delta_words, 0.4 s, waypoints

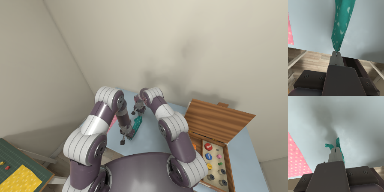R -36 774 495, 1 100 -1, 93 -1 -37, 2. L -117 771 288, 0 100 0, 93 0 -36, 2. Base. Camera 937, 0 73 69, 100 0 0

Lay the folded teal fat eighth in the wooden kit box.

R right 1 tipaway 0 open 3 L right 1 tipaway 0 open 3 B445404499
